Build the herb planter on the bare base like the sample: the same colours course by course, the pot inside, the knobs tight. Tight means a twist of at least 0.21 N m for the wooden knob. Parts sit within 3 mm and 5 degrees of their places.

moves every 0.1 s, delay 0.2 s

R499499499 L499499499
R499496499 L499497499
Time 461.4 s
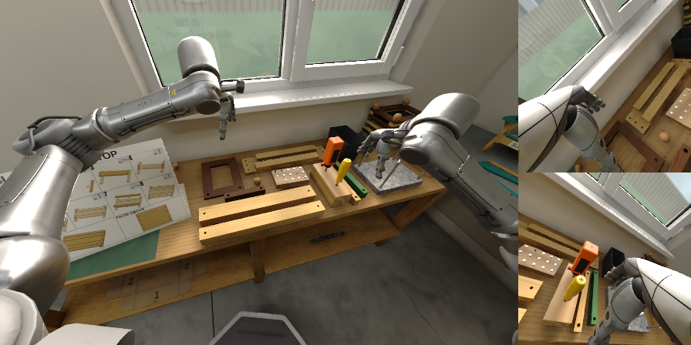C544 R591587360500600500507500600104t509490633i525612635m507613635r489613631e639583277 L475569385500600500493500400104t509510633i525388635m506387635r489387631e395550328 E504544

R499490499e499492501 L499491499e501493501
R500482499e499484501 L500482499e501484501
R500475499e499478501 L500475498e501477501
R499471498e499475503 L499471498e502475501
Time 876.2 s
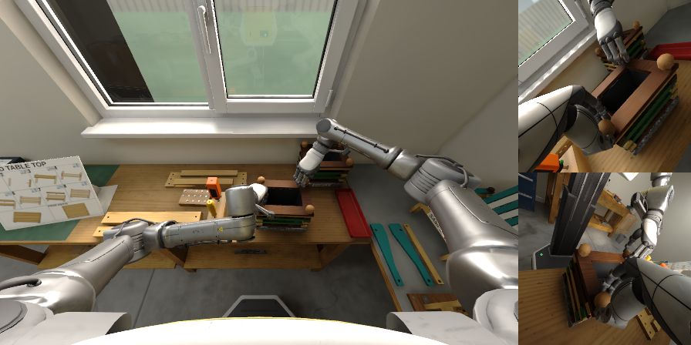C548 R553646371500600500422500437025t515531634i525572634m506571635r489568631e610579315 L502646339501600500465500406025t515470634i525429635m506428635r489432631e410619294 E500549

R499499498501558501500t501515496 L499499500500558500500t501484496
R500499498501560501500t501515495 L499499500499560499500t501485496
R499499498501559501500t501515495m500496498e526513462 L499499500499559499500t501485495
R499499498501557501500t501515496i499492498e511532463 L499499501499557499500t501485496
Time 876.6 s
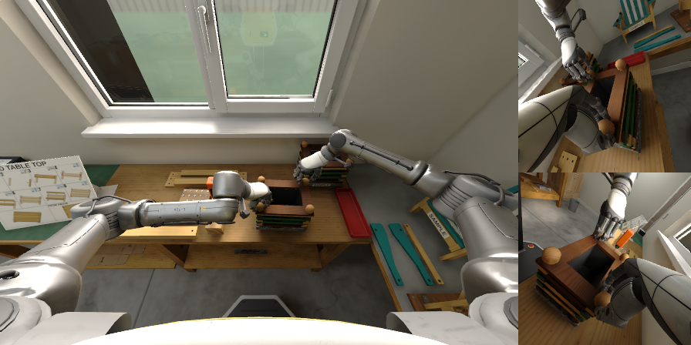C548 R553646371501600500400501501024t515531634i525571635m506571635r489567631e623581304 L502646339499600500413499451023t515469634i525430635m506429635r489433631e396602304 E500549

R498499498501555501500t500514496 L499499501499555499500t500485496
R498498498501555501500t500513496 L500499501499554500500t500486496i499507498
R498498499502549501500t500506498i499496499m500498499 L501499501499548499500t500493498i500503499m500503499
R499498499502540500500t500499500i500499500m500499500 L501498500499539499500t500501500i500501500m500501500
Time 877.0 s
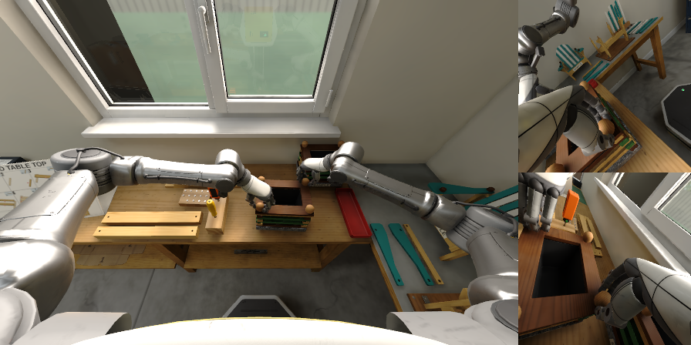C548 R553646371501600499431501572024t516532633i525572635m506571635r489567631e629592290 L501646339499600501404499528023t515469634i525430635m506429635r489433631e397574321 E500549

R499498499501518500500i500501500m500501500r500501500 L501498499499518499500i500499500m500499500r500499500
R498498499501494499500 L501499499499494500500
R499499498500470499500t500500499i500501500m500502500r500502500 L500500500500471501500t500500499i500499500m500498500r500498500
R499499498500454500500t500499500i500502500m500502500r500502500 L499500499501455501500i500499500m500498500r500498500e468512481
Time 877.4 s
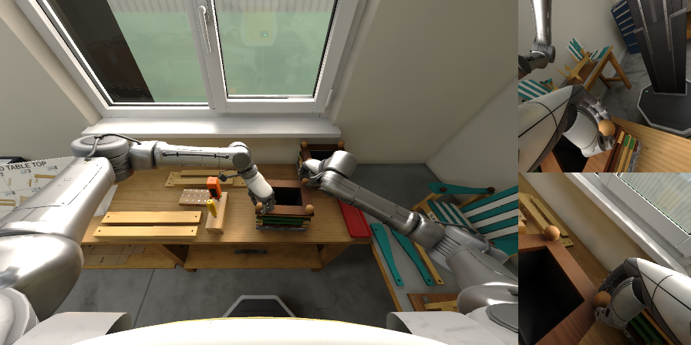C548 R552646371500600500462500592027t515529634i525573635m506572635r489568631e624604284 L502646339500600500421500561027t515471634i525428635m506428635r489432631e406569327 E500549

R500498499500446500500t500498500i500502500m500502500r500503500e516449527 L499499497500446500500t500502500i499498500m500498500r500497500e464546464
R500498500500443500500r500502500 L499499497500443498500e471570452
R500498500499441501500 L498499498501441498500i500499500m500499500
R499497500499441501500t500499500m500501500r500504500 L498499498502440499500t500499500
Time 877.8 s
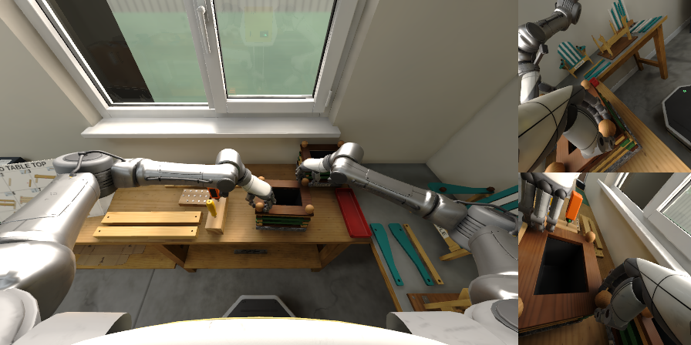C548 R552646370502600500416501555030t515528633i525575635m506574635r489571631e630591290 L502646339498600499400498506031t515473634i525426635m506426635r489430631e397576320 E500549

R498496499499440502500t500502501i500497500m500497500r500498500 L500499499502440500500t500497500i500503500m500503500r500502500
R498497499499440501500t500503501i500496500m501500500 L500500499502440500500t501496500i500504500m500505500
R498497499499446501500i500496500 L500500499501446500500i500504500
R498498499499458500500t501504500i500496500m500502500 L499500498501457501500t500498500i500501500m500499500r500502500
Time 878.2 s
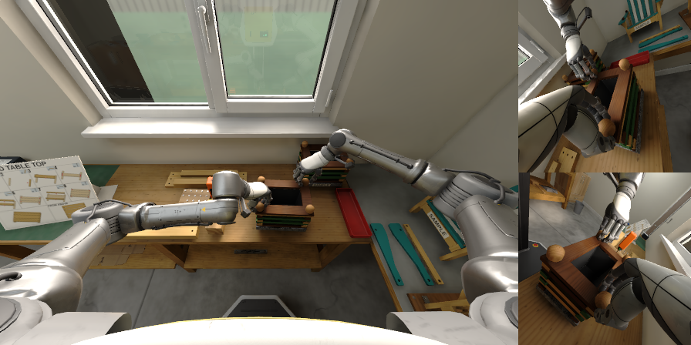C548 R553646371500600501406500465028t515529634i525573635m506573635r489570631e619580309 L502645339500600499436500423028t515472634i525428635m506428635r489430631e401611298 E500549

R499498499499478499500t500506499i499498500m500498500r500499500 L499499498t500492498i499503499m500501499
R498498498499500499500t501512497i499496499m500495499 L499499498501504501500t501486497i499507498m500503499
R498498498499520499500t501517495i499492498m500494499 L499500499501529501500t501485496i499509498m500504499
R498499498500534499500t501516495 L499500499500547501500t501484496i499510497m500505499e459458523
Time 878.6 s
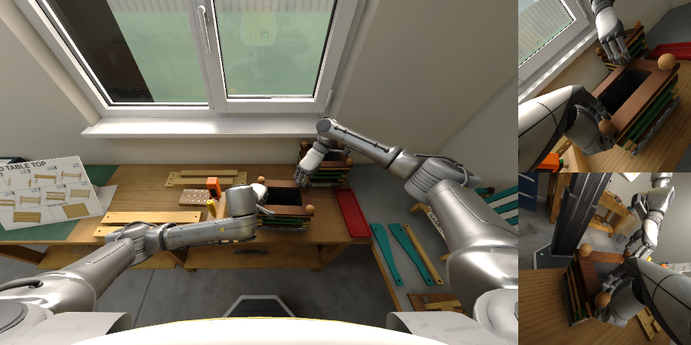C548 R553646371499600500425500434026t515530635i525571636m507574635r489569631e610579316 L502645339501600500468500405025t515470634i524428635m506428635r489432631e411620293 E500549

R498499498500541500500t501518495i499491498m500495499r500498500 L499499499500556500500t501484496r500502500
R499498498501544501500t501518495 L499499499499559500500t501484496
R499498498501544501500t501518495 L499499500499559499500t501484496
R499499499501544500500t501518495 L499499500499558499500t501485496
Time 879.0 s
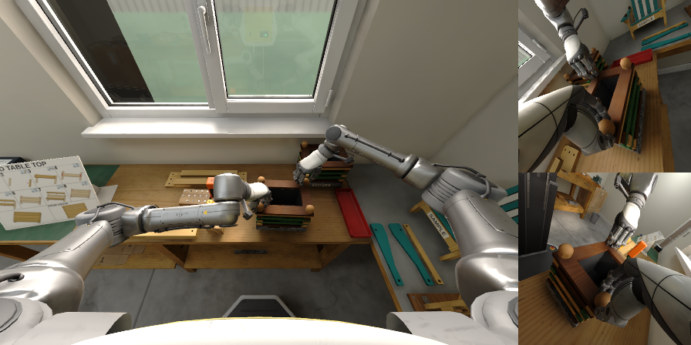C548 R553646371501600500403500475024t515531634i525570635m507572635r489567631e619580309 L502646339499600501417500444023t515469634i524429635m506430635r489433631e398606301 E500549

R499499499500543500500t501516495i499493497 L499500500499557499500t501484496e515436544
R499499499501542501500t501515496i499493498 L499500501499556500500t501484496
R499499499501539501500t500509498i499496499m499497499 L500499500499553500500t500491498i500506499m500502499
R499498499501532501500t500501500i500499500m500499500 L500498499499544500500t500499500i500502500m500501500
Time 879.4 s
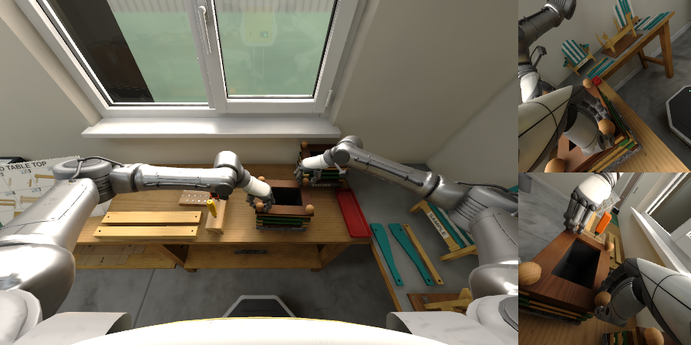C548 R553646371501600499406501535024t515532634i525570635m507572635r489567631e629582297 L502646340499600501402499521023t515469634i524429635m506430635r489434631e395579318 E500549

R499498500501523500500t500499500i499500500m500499500r500501500 L500498498498531500500t500501500i500501500m501500500r500499500
R499499500501512500500i499500500m501501500 L501498499499516500500t500501500i499499500m501500500
Rt500500499r500502500 Li499499500m500499500r500498500
Ri500501500m500502500r500502500 Lt500501500i500499500r500498500
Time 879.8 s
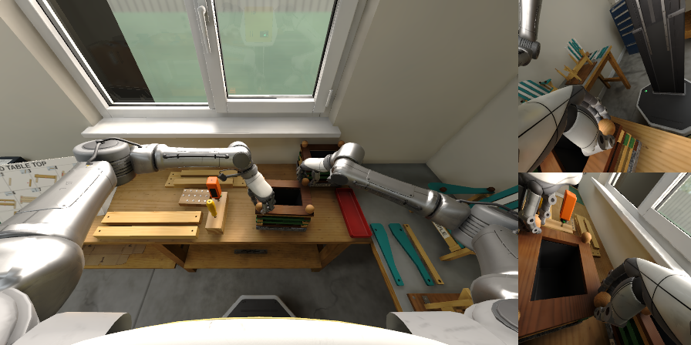C548 R552645371500600500427500569027t515529635i525571636m507572636r489567631e631589289 L502646340500600500427500568026t515471634i525428635m506429635r489434631e407572326 E500549

Rt500497500i500504500m500504500r500504500 Lt500502500i500497500m499497500r500497500
Rt499496500i500505500r500504500 Lt500502499i500498499
Ri500503500m500501500 Li500500499m500498500
Rr500505500 Lt500501500r500498500
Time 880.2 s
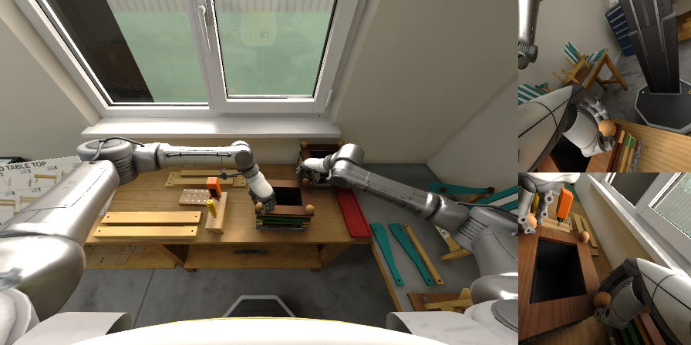C548 R552646371500600500428499570033t515527634i525575636m507577636r489571631e631590289 L502646339500600500428500570031t515473634i524425635m505426635r489431631e409572327 E500549

R499500498t500501500m499499500 Li500499501m501499500r500495500
Rt500501500 Lr500494500
hold
hold
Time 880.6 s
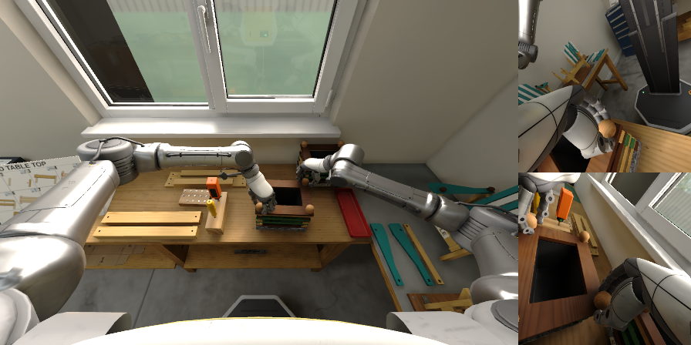C548 R552646371500600500428500570035t514525634i525576636m507576636r489576631e631591289 L502646339500600500428500570033t515474634i524425635m506425635r489427631e409572327 E500549

R500498499500491500500 L499499499500489500500
R500498499500481500500 L499500499500475500500
R499498499500470499500 L497501499501459500500
R499499499500462499500 L497500498501449500500e465524473
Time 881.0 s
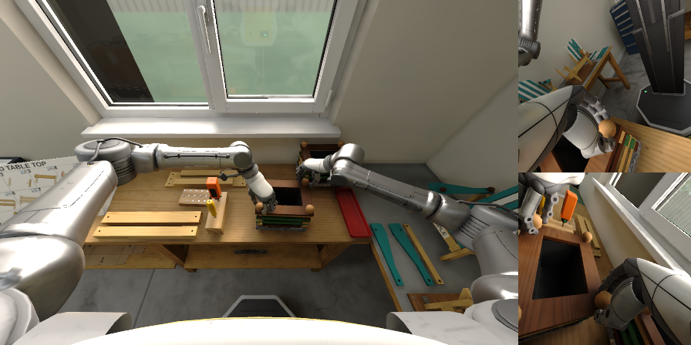C548 R553646370500600500423500564034t514526634i525576636m506576636r489576631e631590289 L502645339499600500422499562033t515474634i524425636m506425635r489424632e407572327 E500549

R499498500500458500500 L498498497500444499500e468546462
R498497499499458501500 L499499497500443498500i501500500
R498497499499457500500 L500499498501442498500
R499498499500456500500t500501500i500498500m500498500r500499500 L501499498502441499500t500499500i500502500m500501500r500502500
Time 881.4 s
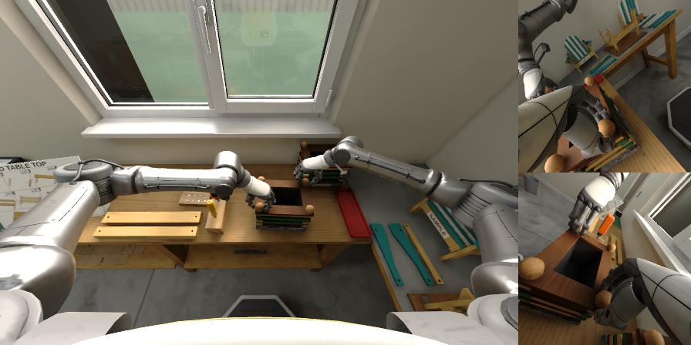C548 R553646371500600501401500516034t514526634i525576636m506576636r489576631e630580298 L502646339498600499400498497033t515474634i524425636m506425635r489424632e395581317 E500549

R500498500500455500500t501505500i500494500m500494500r500495500 L501499499502440500500t501495500i500505500m500505500r500505500
R500499499499457500500i500494500 L500499499502441500500i500506500r500505500
R499499499499464499500t501504500i500495500m500495500r500495500 L499500499501450500500t501496500m500505500r500505500
R499499499499473499500i500498499m500498499r500495500 L499500498501463500500t500497499i500502499m500500499r500505500
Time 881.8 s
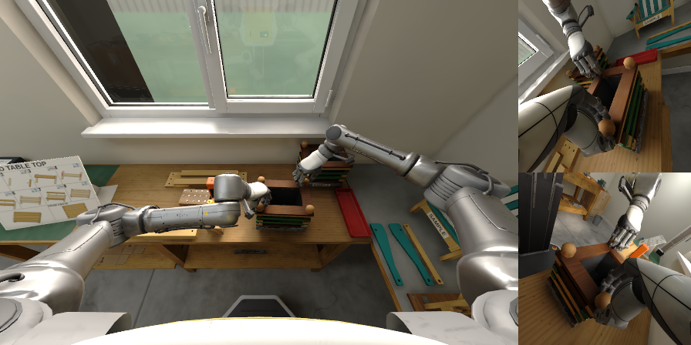C548 R553646371499600501413500450027t515529634i525571636m506572636r489572631e616578312 L502646339500600499442499419027t515472634i525429636m506429635r489428632e403613298 E500549

R499498499500484499500t501510497i499496498m500498498r500495500 L499500498501479501500t501491497i499505498m500502498r500504500
Rt501516495i499492497m500496498 L499499498501491501500t501485496i498508497m500505498
Rt501512497i499494499m500497499 Lt501488497
Rt501512497i499494499 Lt501487497i498509498
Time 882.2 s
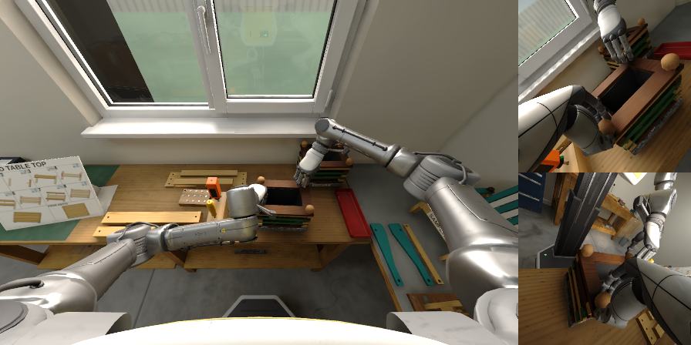C548 R553646371499600500429500430025t515529634i525570635m506571635r489567631e609578317 L502646339501600500473500404025t515470634i525429635m506428635r489433632e412621293 E500549

R498498498t501516496i499492498m500495499 L498499499500501501500t501483495i498511497m500506498
R498498498500507499500t502524492i499487496m500493497 L498499499500508500500t502473491i498517495m500509497
R498498498500517500500t503528490i498485495m500492497 L498499499500517500500t503471489i498518494
R498499498500529500500t503531488i498484494m500491496 L498499499500528500500t503470489i498519494m500510497r500502500
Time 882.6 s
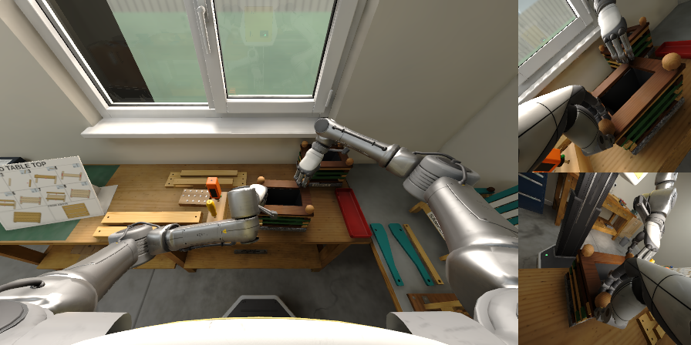C548 R552646371500600500427500432024t515530634i525569635m506571635r489566631e610578316 L502646339500600500470500405023t515469634i525430635m506429635r489433631e411620293 E500549

R498498498500537500500t503531488e527502478 L498499499500537500500t503471489m500511496e465466519
R497498499500542500500t503531489i498485495m499488496r500498500 L497499500500543500500t502471489i497517494
R497498500501544500500t503530489m499487496 L496499501499545499500t502471489i497516494
R497498501501544501500t503530489 L496499501499545499500t502472489
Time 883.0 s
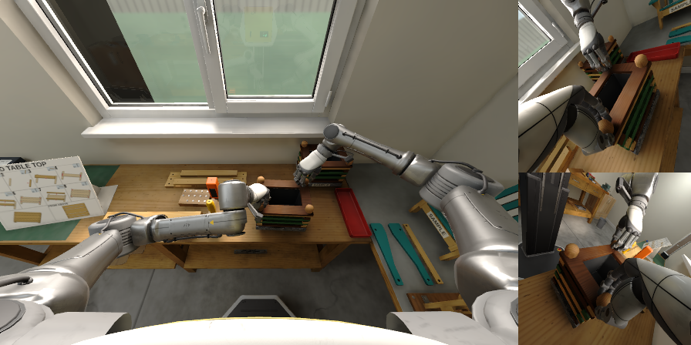C548 R552646370501600499404501473021t516532633i526566634m507572635r489566631e620579309 L502646339499600501430500429021t516467633i525432635m506429635r489435631e399609300 E500549

R497499501501545501500t503530489 L496499502499544499500t502472489
R498499502501545500500t503530488i497488495m499485494 L497499502499544500500t502472489m500512495
R498499503501545500500t502529489i498491497m499484494r500499500 L497499504499545500500t502474490i498512496m500516494
R499499504501544500500t502529488m499481493r500495499 L497500505500545499500t501476491i499509497m500517494r500505498e515448535
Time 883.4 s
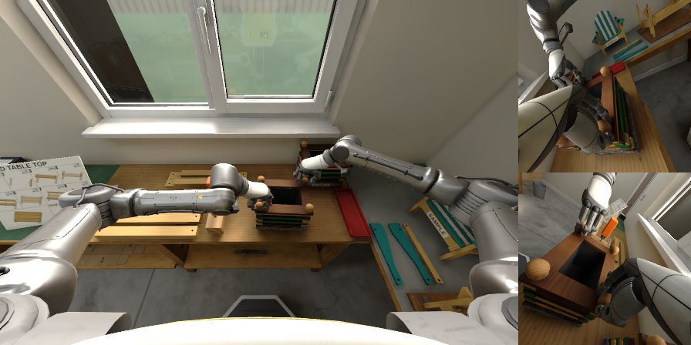C548 R552646371501600499406501534016t516535633i525561633m507573636r489565632e630580298 L502646339499600500402499482016t516464632i524437633m506426636r489435632e393589313 E500549

R500499504501543500500t502528489i499495499m499480493r500492497 L498500506500543499500t502476491i499508497m500513496r500505498e522462529
R502499504502537500500t501525490i499498500r500489496 L501500504499537499500t502477491e525479522
R504498504502528499500t501520492i500501500m499486495r500491497 L504498503499528500500t501481493i499504499m499512497
R505498503501517499500t500508497i500500499m500494498r500497499 L505498502500517500500t500493498i500501500m500505499r501502500
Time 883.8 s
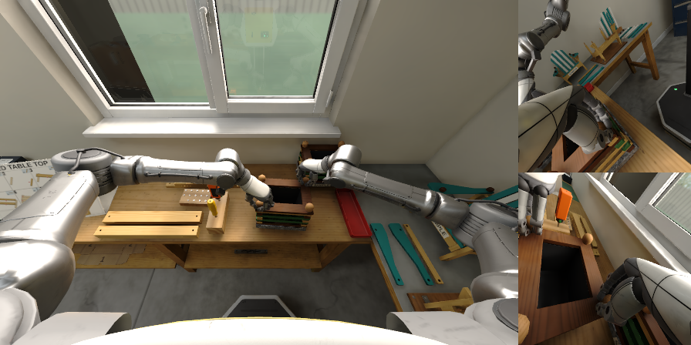C548 R551646371499600499439500580010t517538633i523556632m507572636r488566632e631592290 L501646339500600500408500539008t517461632i523445631m507426636r487434632e400573323 E500549

R505498502t500501500m500501500r500501500 Lt500501500i500498501m500500499r501500500
Rt500500499i500501500m500502500r501502500 Lt500502499m500499499r501500500
Rt500500499m500502500r501502500 Lt500501499i500497500r501500499
Ri500502501m500502500r500501500 Lt500500499m500498501r500500499
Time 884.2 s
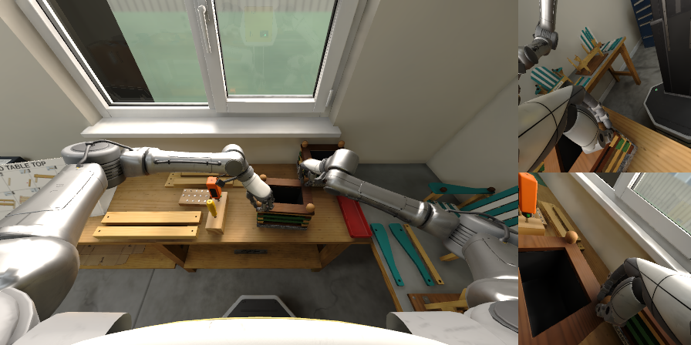C548 R551646370499600500452500588013t516536633i524556631m507572636r488568632e629596287 L501646339500600500414500551010t517462632i523445631m507427636r487431633e402572324 E500549

Rt500499500i500503501m500503500r500502500 Lt500501500i501497500m500496500r500498499
Rt499494500i501512501m500506499r500505499 Lt499507501i501489502m500494500r500494499
Rt498488501i501520502m500507499r500510499 Lt498512501i501484503m500494499r501489500
Rt498487501i501521502m500504499 Lt498514502i501485503m500497500r501491500
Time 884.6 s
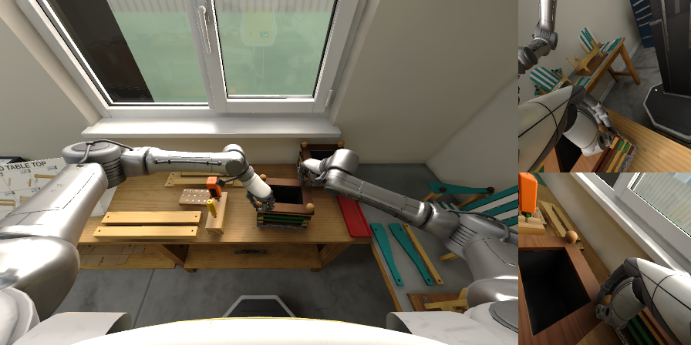C548 R551645371499600500452499588018t516534633i524559632m507576636r488571633e629596287 L501646339500600500414500552017t516465632i524441631m507423636r487430631e403572325 E500549

Rt499494501i500510502m499500500 Lt499508501i500490502m500501500
Ri500502501m499498500r500501500 Lt500502501i500495501r500499500
Rm500498500
Li500499500
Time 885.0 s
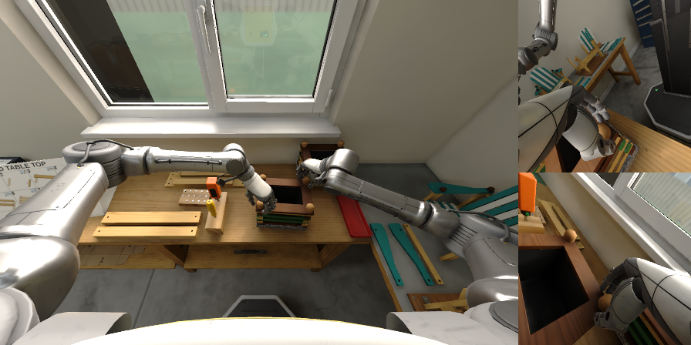C548 R552646371499600500452500588043t514522634i525580635m506581636r488580632e628596287 L501645339500600500414500552041t514479634i525424635m507420636r488420631e403572325 E500549

Li500499500
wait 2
R504499502 L502499505
R507499504500498500500t500501500i500499500m500498500r500497500 L505499510500498500500t500498500i500501500m500502500r500502500
R507499503500489500500i500500501m500499500r500496500 L504499509500488500500i500500501m500501500r500503500
